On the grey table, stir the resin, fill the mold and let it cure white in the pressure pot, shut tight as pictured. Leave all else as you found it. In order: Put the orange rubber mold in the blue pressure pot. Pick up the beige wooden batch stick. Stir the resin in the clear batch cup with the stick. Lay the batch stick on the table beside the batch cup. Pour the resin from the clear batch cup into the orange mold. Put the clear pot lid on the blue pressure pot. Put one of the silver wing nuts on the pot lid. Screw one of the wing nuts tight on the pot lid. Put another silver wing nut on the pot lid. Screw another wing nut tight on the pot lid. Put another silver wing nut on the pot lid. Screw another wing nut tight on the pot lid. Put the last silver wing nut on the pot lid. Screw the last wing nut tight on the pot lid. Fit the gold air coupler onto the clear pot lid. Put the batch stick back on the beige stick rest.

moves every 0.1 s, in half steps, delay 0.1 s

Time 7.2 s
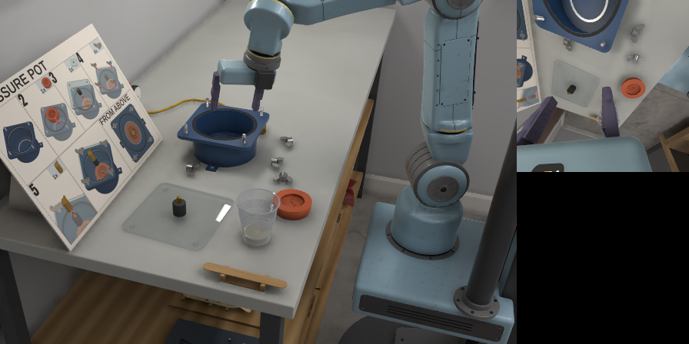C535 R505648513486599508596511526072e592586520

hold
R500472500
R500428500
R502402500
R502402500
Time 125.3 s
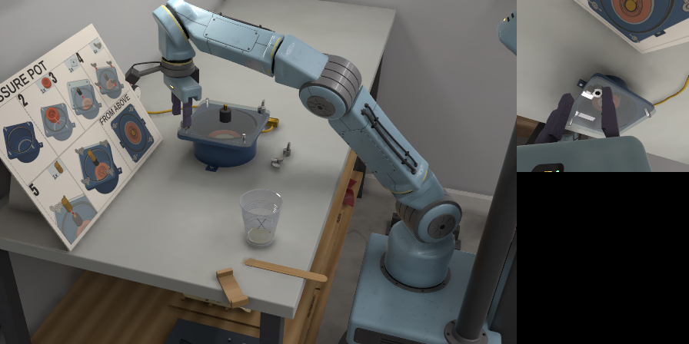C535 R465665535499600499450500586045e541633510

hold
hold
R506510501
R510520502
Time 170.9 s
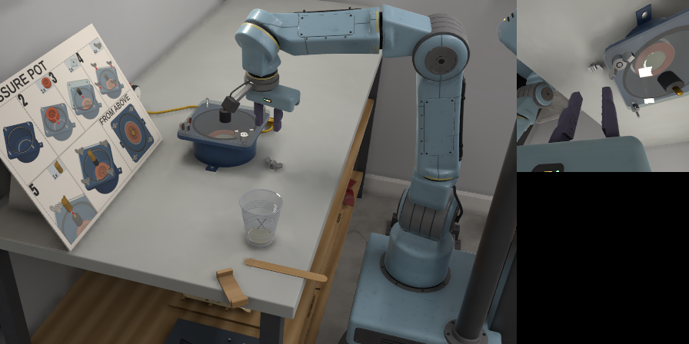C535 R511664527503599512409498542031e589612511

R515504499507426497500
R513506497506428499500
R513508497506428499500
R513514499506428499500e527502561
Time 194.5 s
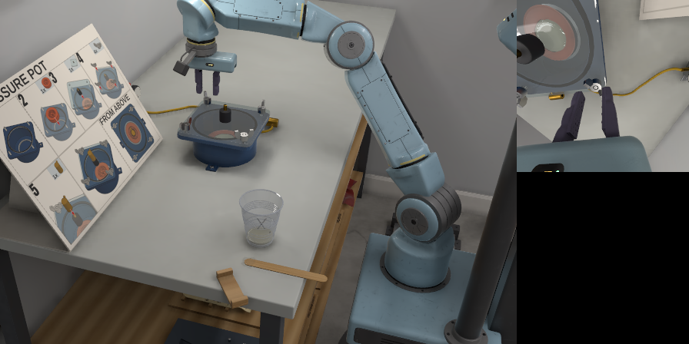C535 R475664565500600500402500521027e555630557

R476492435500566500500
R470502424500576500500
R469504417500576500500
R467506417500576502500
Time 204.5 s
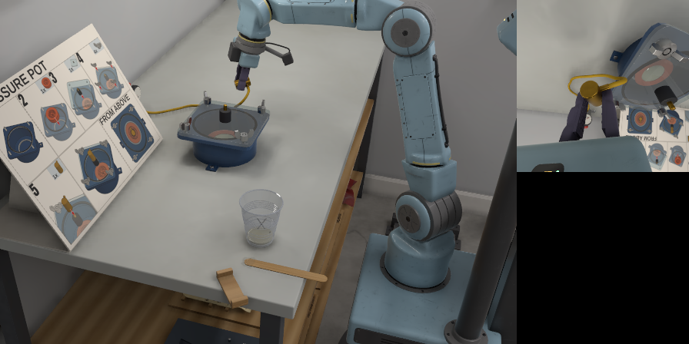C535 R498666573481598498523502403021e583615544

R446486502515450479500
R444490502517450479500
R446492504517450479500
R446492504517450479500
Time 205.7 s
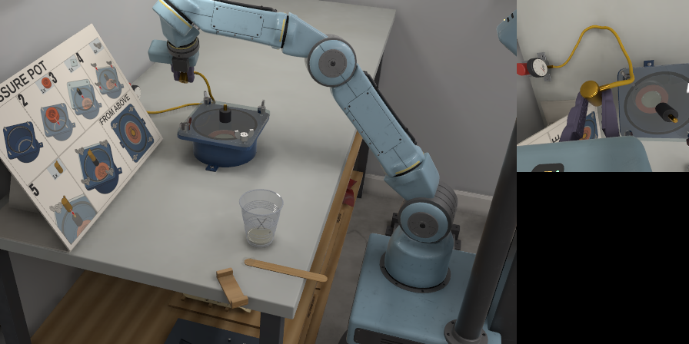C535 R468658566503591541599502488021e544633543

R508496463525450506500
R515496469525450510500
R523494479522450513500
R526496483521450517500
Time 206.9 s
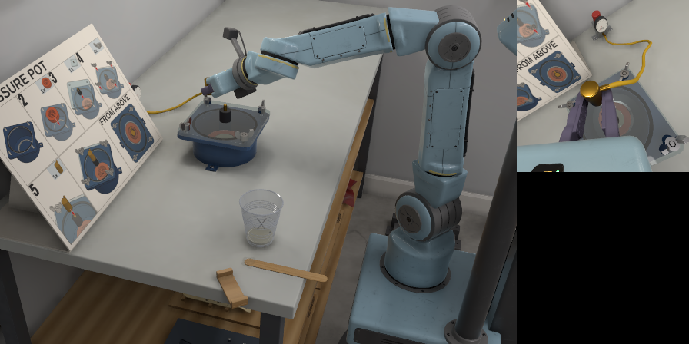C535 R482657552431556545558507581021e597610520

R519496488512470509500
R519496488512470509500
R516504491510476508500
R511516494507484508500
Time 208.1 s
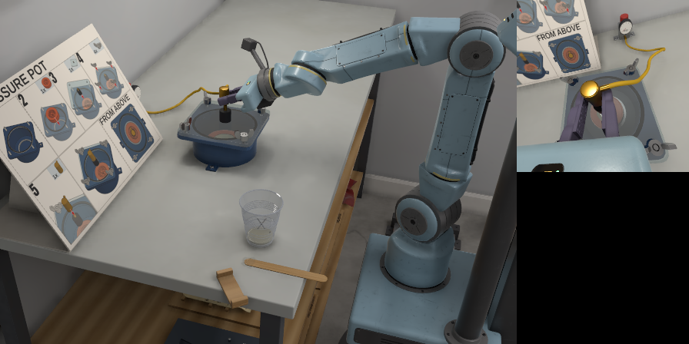C535 R489660549413542526529500596021e607610513

R502510498502500500500
R500506498
hold
R500500500
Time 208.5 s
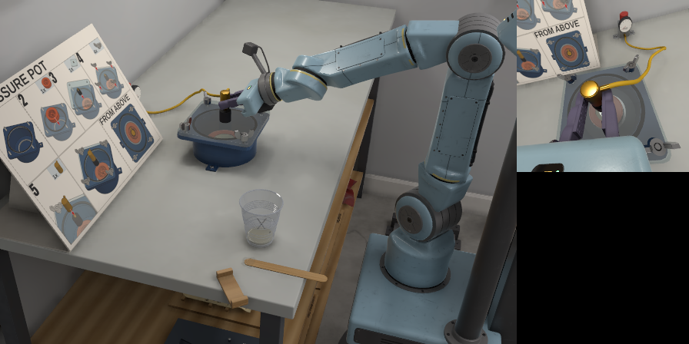C535 R489662548413542526529499596021e606611510

hold
hold
R500506500
R500510500
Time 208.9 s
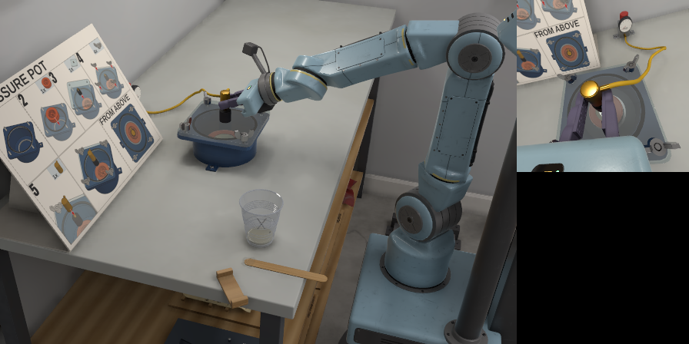C535 R489662548413542526529500596021e606611510

R500514500
R500516500
R500514500
R500518500
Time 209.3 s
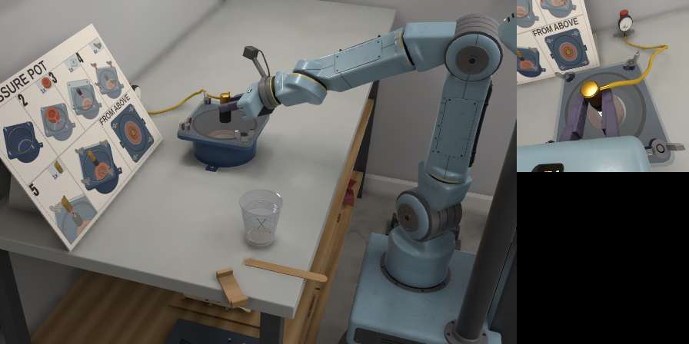C535 R489664549412541526529500596021e604611509

hold
hold
R498512500
R498506500
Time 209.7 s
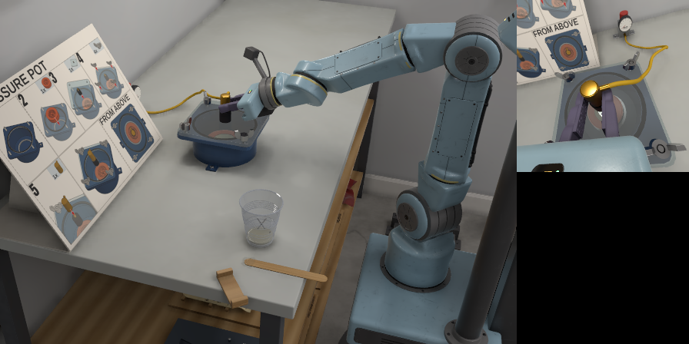C535 R489664549412540527529500596021e604611508

R498500500
R498496500
R498494500
hold
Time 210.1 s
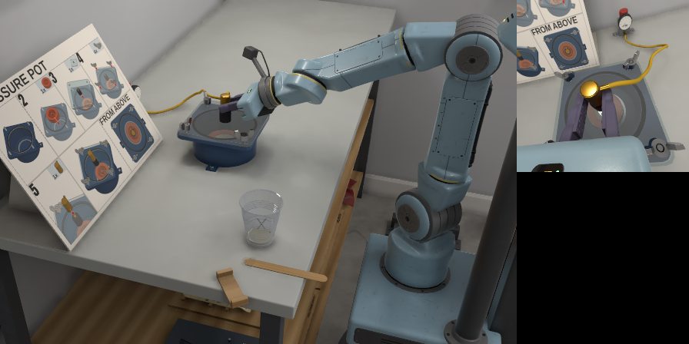C535 R490664549413542526529500596021e605611509

hold
R498496500500500502510
R498496500500500502508
R500502498500500500500
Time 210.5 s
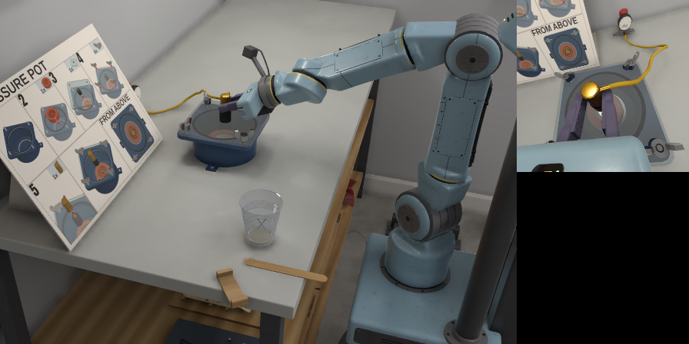C535 R489664549413542526529500596023e605611510

hold
hold
R502502498
R515494495
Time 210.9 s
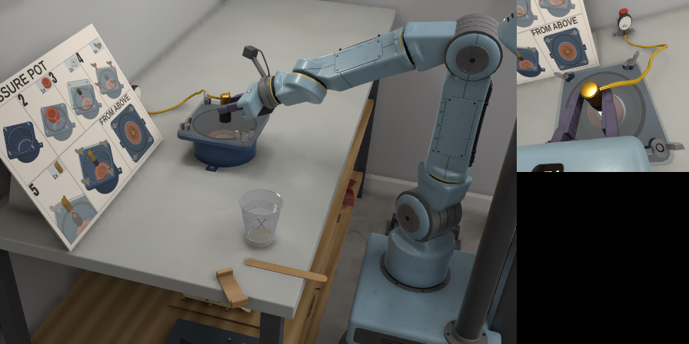C535 R490664549413542527529500596029e604611509

R530486492e537502492
R535482473499506496500
R532480439494516489500
R522482413491524484500
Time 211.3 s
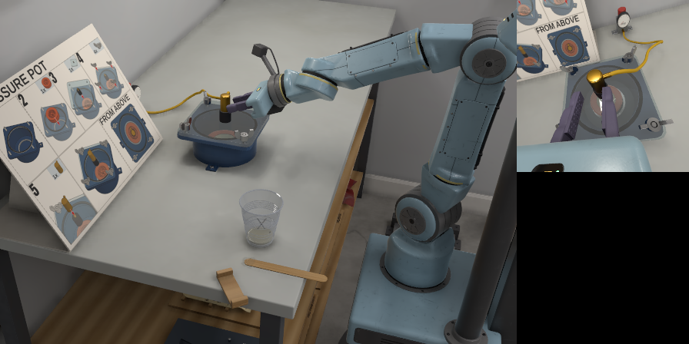C535 R496661544415544529532500595029e611611507

R508488399490528479500
R501494394489530477500
R500496398488528481500
R501498404487526483500
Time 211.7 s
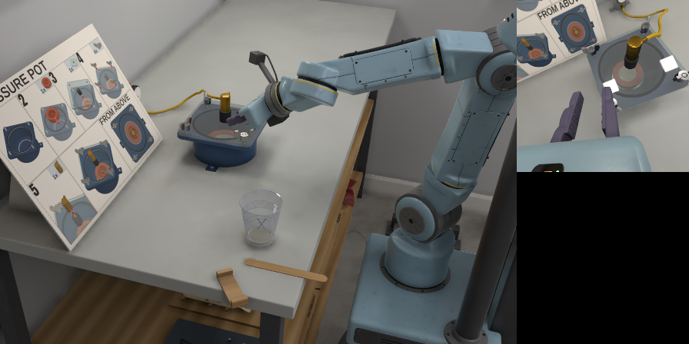C535 R498658523430558541551500586029e614613499

R501500414489522485511e457492525
R500502436492516490500e459490538
R499502451493512492500e462494531
R500502455493510492500e470500506
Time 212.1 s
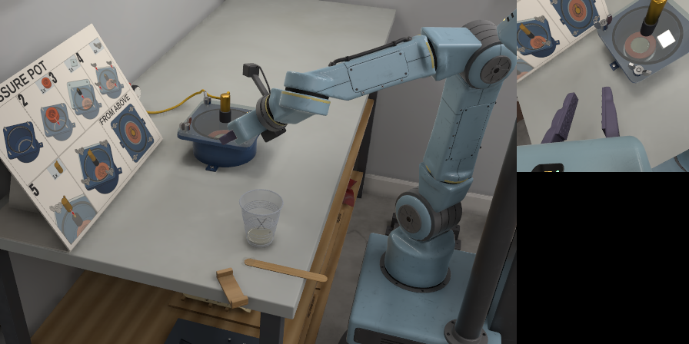C535 R498658506442567546563501578040e606611503

R502500455493510494500e480504477
R502500455495510495500e489510450
R501502439493512492500e488520415
R499502414490518490500e478532395
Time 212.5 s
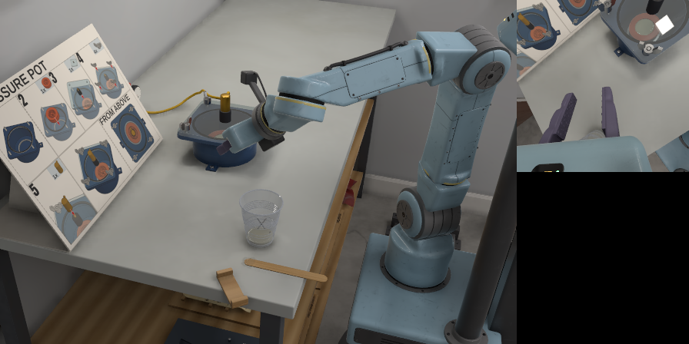C535 R498658497448571547568501573040e602612499

R499502395486522489500
R499504385483526486500
R500504373481528485500
R499506367480528487500
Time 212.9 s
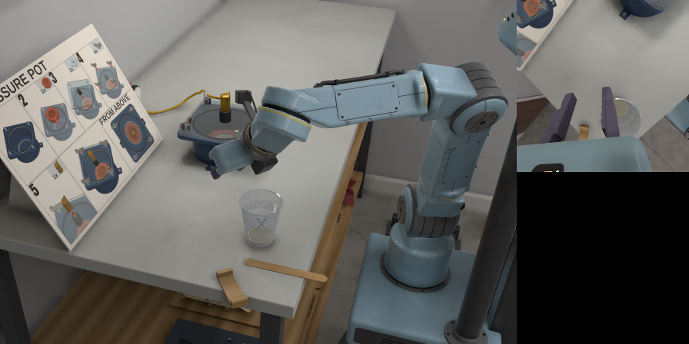C535 R498659472465581547581501558040e595621476

R500508371480528487500
R500518387484524490500
R500536410485520493500
R501562441491512494500
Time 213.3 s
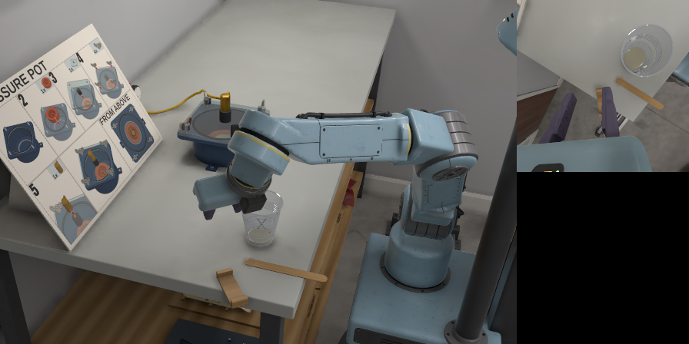C535 R498662446480589541591500542040e581634460

R500582471495506497500
R502580490
R500562498
R500534500
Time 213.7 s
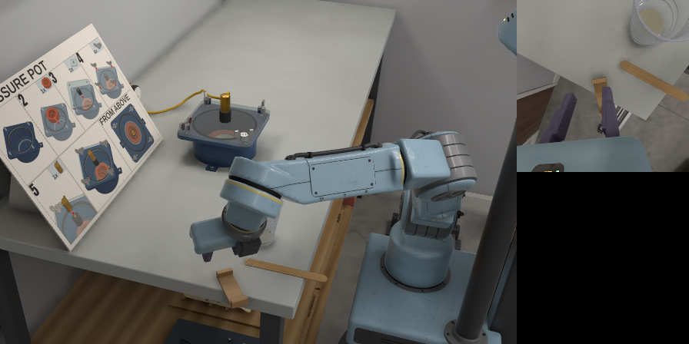C535 R498679440485591539593500538040e580640453

hold
hold
hold
R501514504
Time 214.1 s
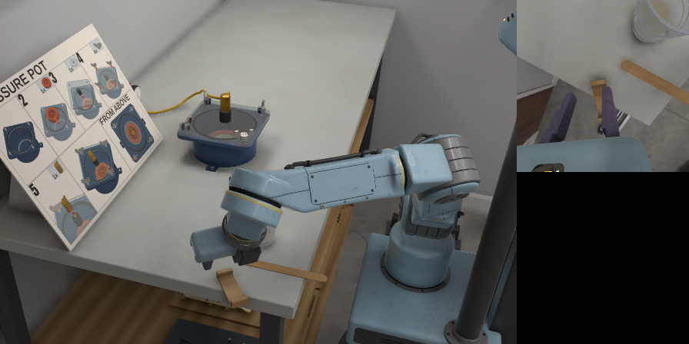C535 R498681440484591539593500538040e581640452

R504528509
R502532511
R500530510
R498524508500502500500
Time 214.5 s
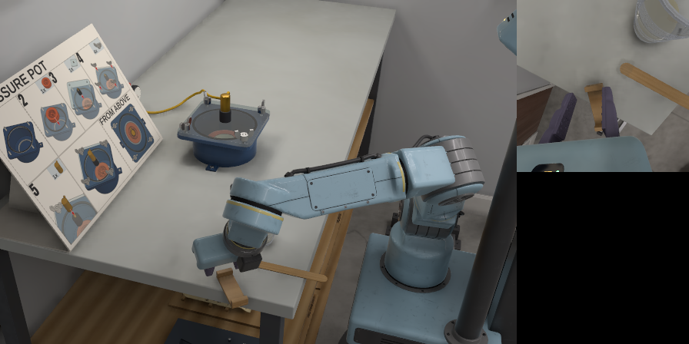C535 R499687442484591539593500538040e583641451

R501516504
R500508502
hold
hold
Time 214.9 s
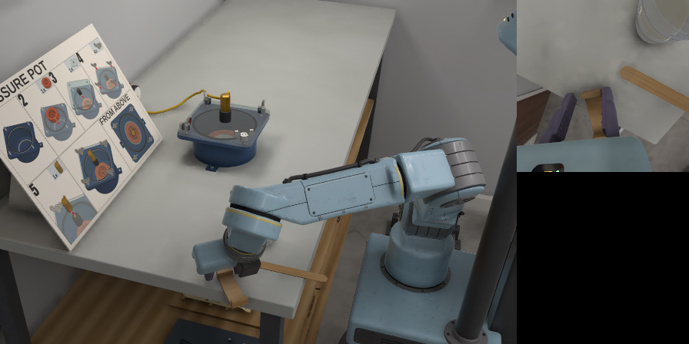C535 R499690443485591539593500537040e583641451

R500498500500500500460
hold
R500500500
hold
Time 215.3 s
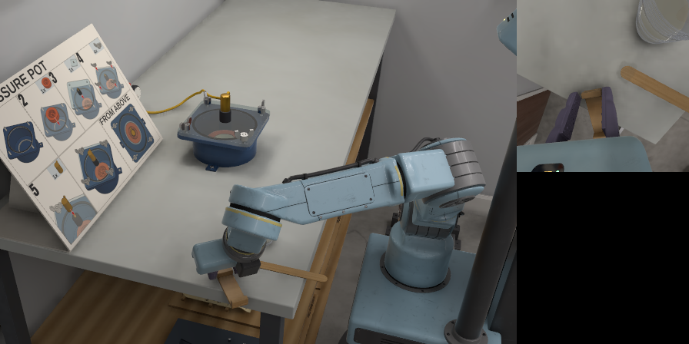C535 R499690443485591539593500537029e583641451

hold
hold
hold
hold
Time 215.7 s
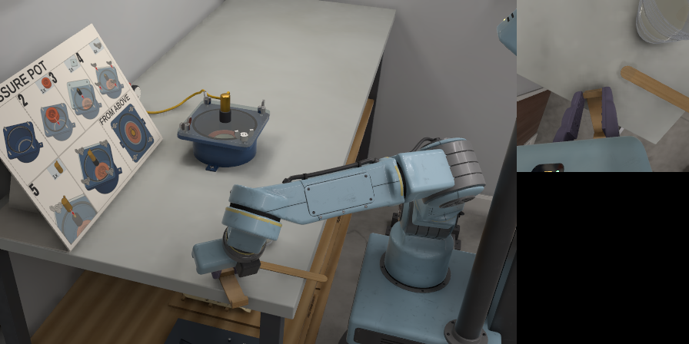C535 R499690443485591539593500537027e583641451

R500494500500494500500
R498490502500486500500
R497492503500472500500
R495498503502460500500
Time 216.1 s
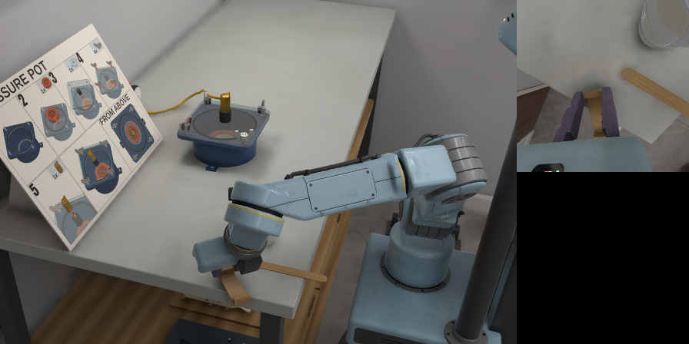C535 R498688443482591537590500544027e584640452

R495498503500456500500
R493500503500456500500
R493500503500456502500
R496500501500454502500
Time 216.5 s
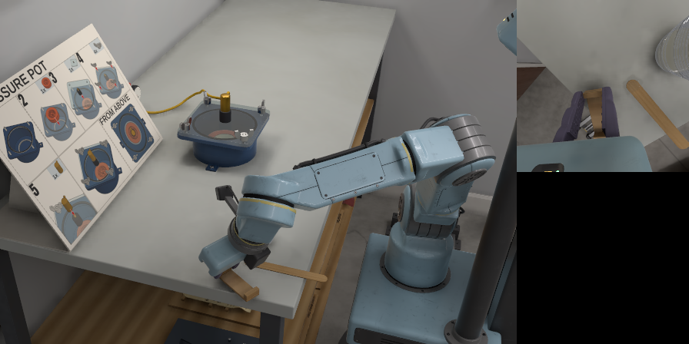C535 R497688444472591531574500567027e587634457

R495498503500456500500
R495500503500458500500
R496502501500460500500
R498502502500464500500
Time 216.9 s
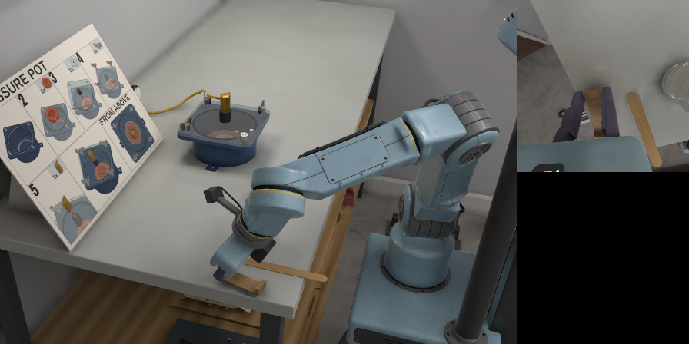C535 R496688444463591520547500588027e589628465

R498504502500478500500
R498508502500492500510
hold
hold
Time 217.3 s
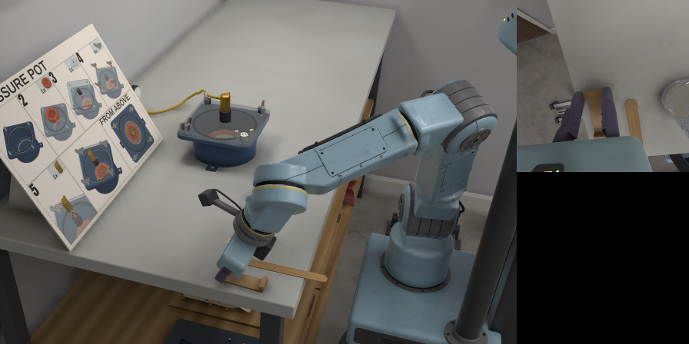C535 R496689444460591513531500595027e589625469

hold
hold
hold
R506482501
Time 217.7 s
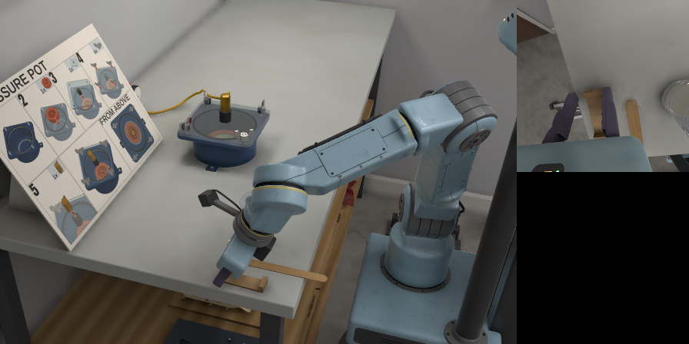C535 R496690444460591513531500595037e589626469

R516464502
R537458500499498496500
R560464497496498491491
R589482497495498487500
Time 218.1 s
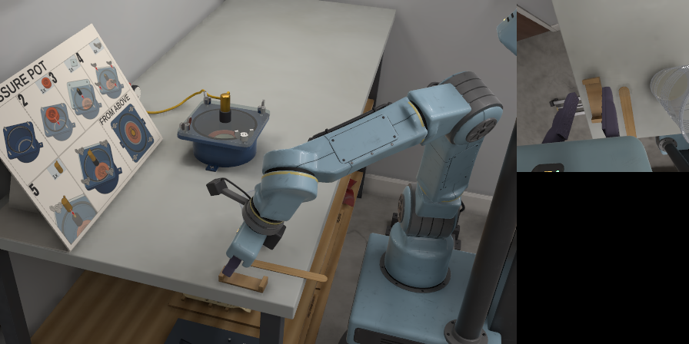C535 R501683444462592512530500595037e592623472

R610504496495500485500
R615514497495500485500
R612514496497498485500
R593512498497498487500
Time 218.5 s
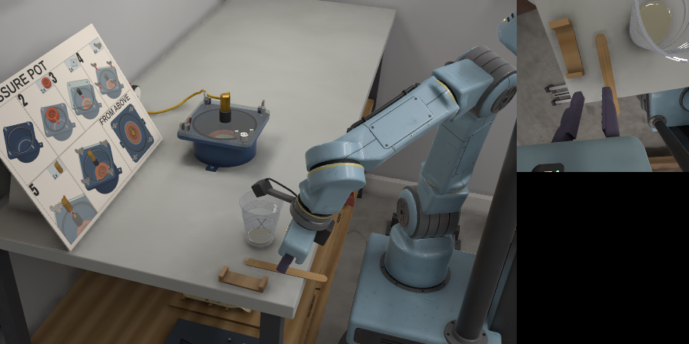C535 R524683444471595508529501596028e602617485

R566510498498500489500
R534506502
hold
R502500500
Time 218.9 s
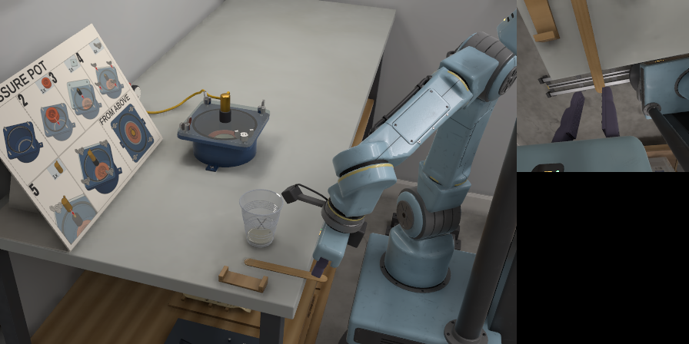C535 R536685444477597507529500596028e605614494

hold
R500502500
R500514502
R502528502
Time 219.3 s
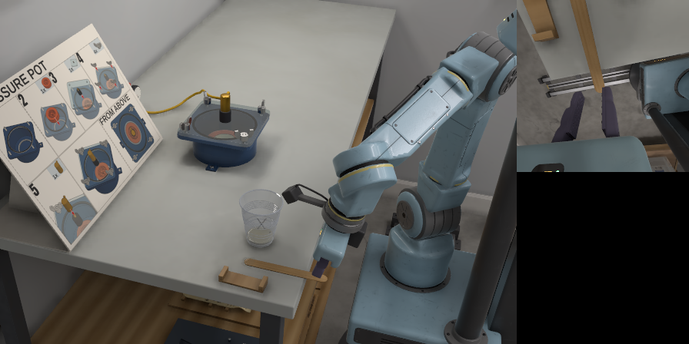C535 R536685444477597507529500596028e605614494

R501534504
R499534504
R498526502498500500500
R498518500e494500499
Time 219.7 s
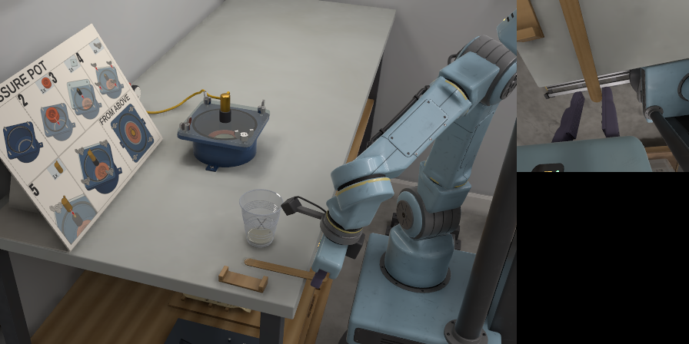C535 R536692445477597507529500596028e606614491

hold
R500502502
hold
R500500500500500500472
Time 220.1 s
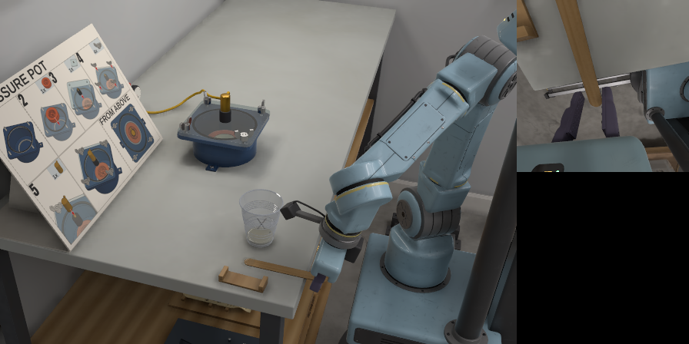C535 R536694445477597507529500596028e605614491

hold
hold
hold
hold
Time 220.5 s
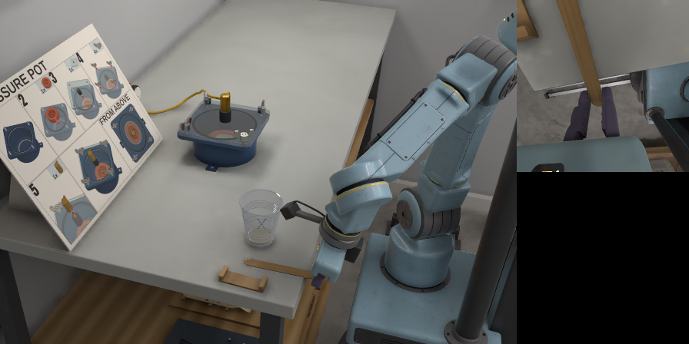C535 R536694445477597507529500596017e605614491

hold
hold
hold
hold
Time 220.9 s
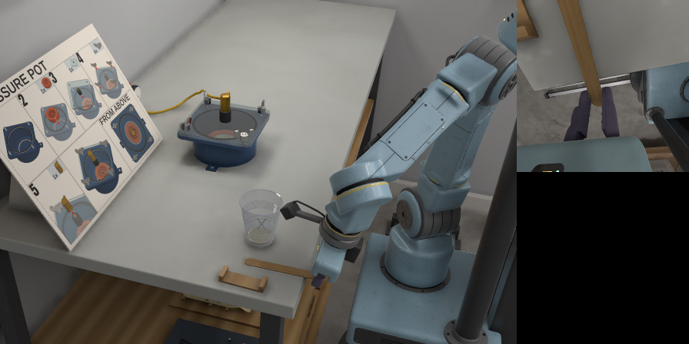C535 R536694445477597507529500596017e605614491

Re490498508
Re484496515
Re482496515
Re485496513
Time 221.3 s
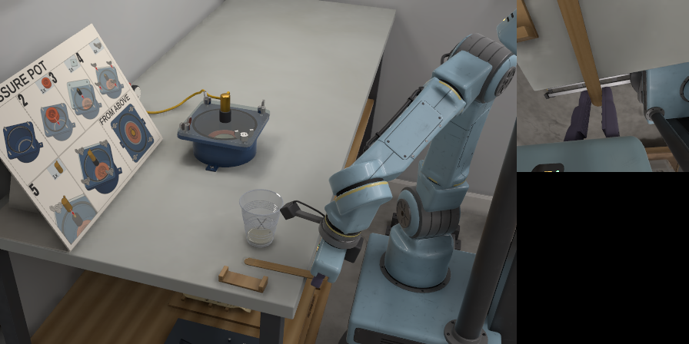C535 R536694445477597507529500596017e603614493

hold
R500494500e487498513
R500480498500502500500e488496518
R494468489500510500500
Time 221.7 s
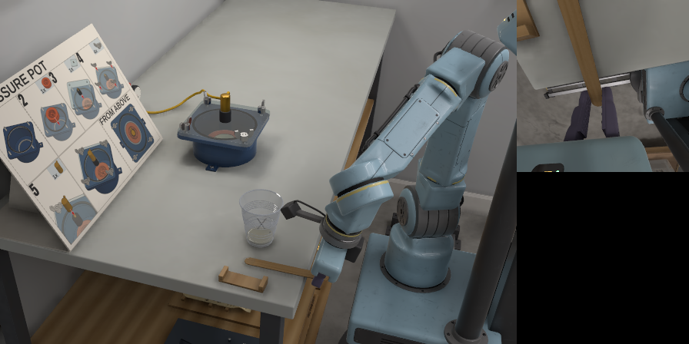C535 R536693445477597507529500596017e600613495

R491466465500526500500
R483472449500544500500
R479480440500554500500
R477488438500560500500e483538410
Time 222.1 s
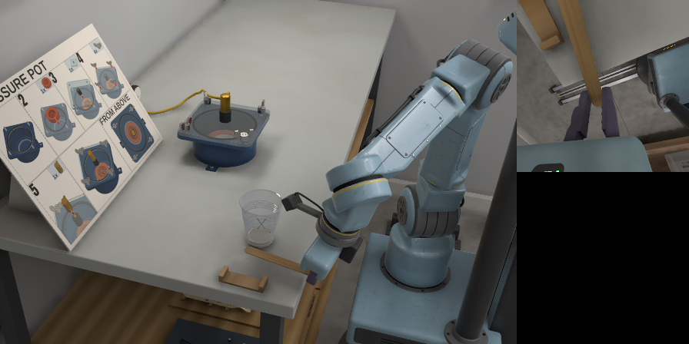C535 R533686437479597512551500586017e600615489

R476494443500560500500e472538424
R473498455500560500500
R475500457500560500500e483550418
R473502463500560500500e489560410
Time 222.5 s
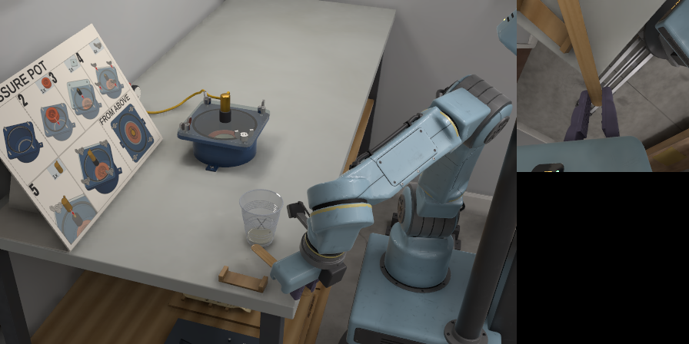C535 R528684425487597520584500554017e595624471

R472500471498558500500e485560421
R468500479498560500500
R464500488500560500500
R462502494500560500500
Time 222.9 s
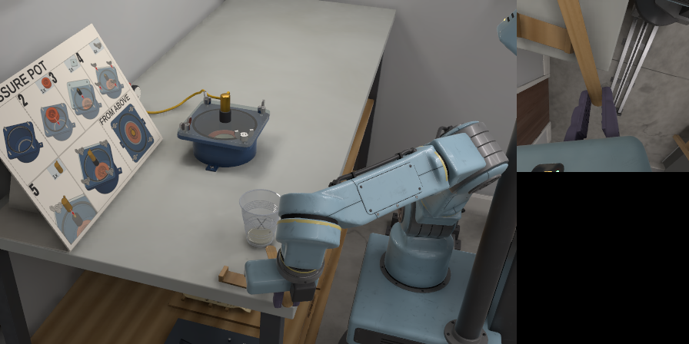C535 R522684419496597523599500517017e591636454

R462502494500560500500
R461502500500558500500
R457500507500560500500
R456500515498562500500
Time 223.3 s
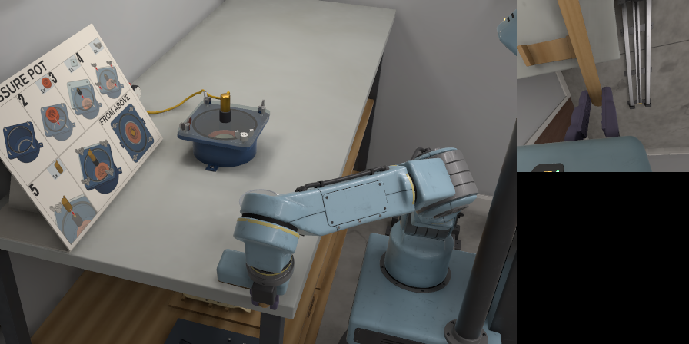C535 R514685418506597523596501472017e580645448

R454502521498562500500
R456500523500560500500e444516514
R456502525500558498500
R459500528498558500500
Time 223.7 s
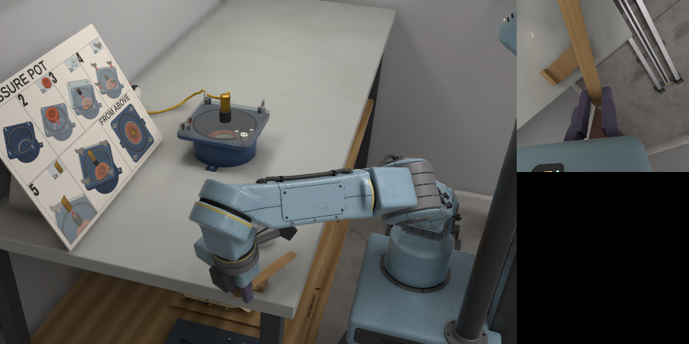C535 R503685422517597517569500428017e567650449

R461502530498562500500
R466502533500562500500
R471504539500560500500
R475504539500558500500
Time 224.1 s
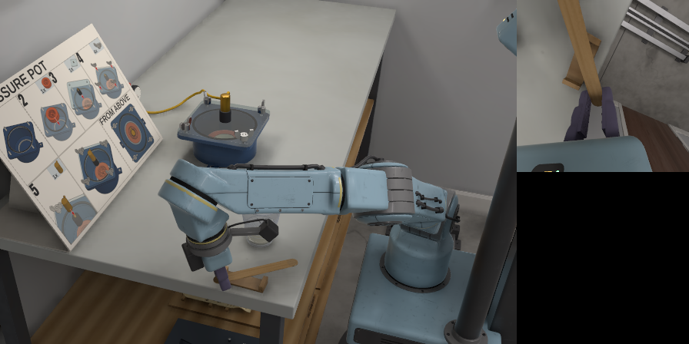C535 R495685429523597507530500405017e559653452

R474502541500560500500e488500508
R475504538500554500500e488500508
R480502533500544500500e490502506
R487504522500532500500e493502503
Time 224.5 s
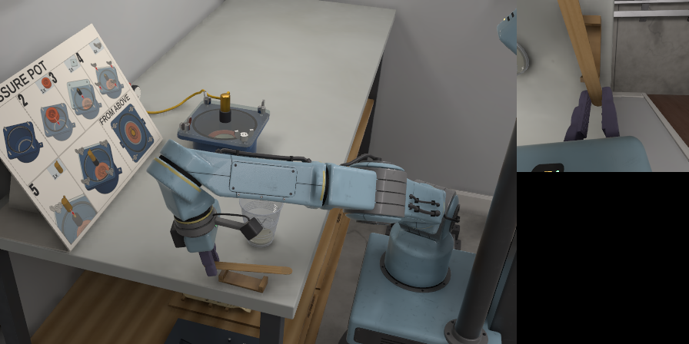C535 R490686438524597497488500401017e556653453

R494500509
R498500502
R500500500500500500500
hold
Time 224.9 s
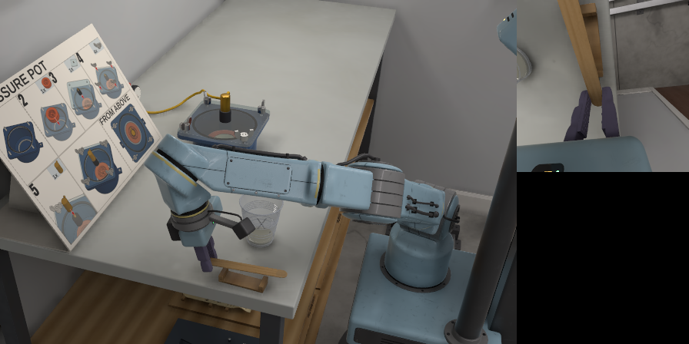C535 R488686440523597495478500402017e555654453

R500502500500502500500
R500506500500506500500
R500510502500510500500
R499514504500516498500
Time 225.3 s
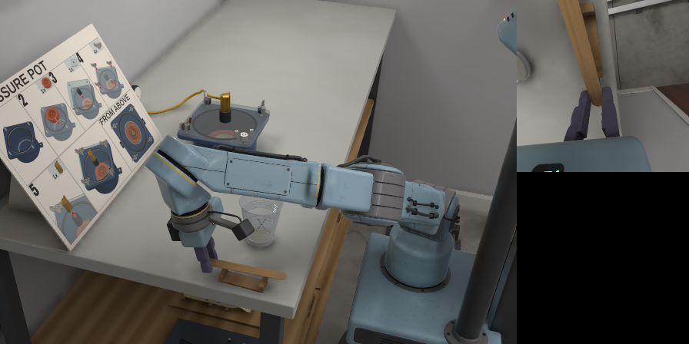C535 R488686440523597494476500403017e555654453

R499516504498516498500
R500514502
R500510500500502500510
hold
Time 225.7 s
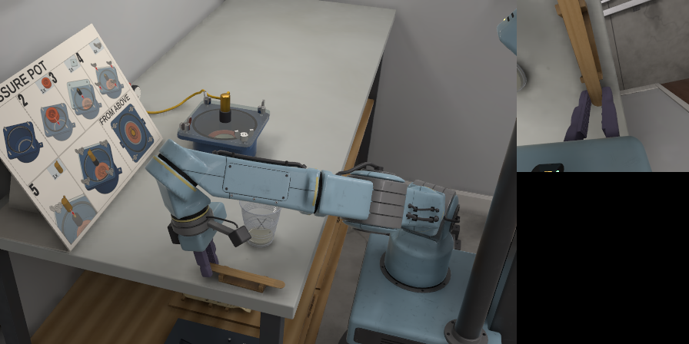C535 R488690440524597491467500406017e555656451

hold
hold
hold
hold
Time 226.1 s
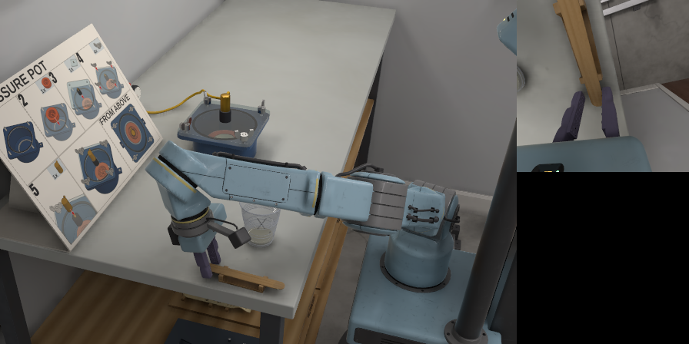C535 R488690440523597492466500406027e556657451

R496480499
R492456498
R492430500e481452559
R496410501500504502500e477444575
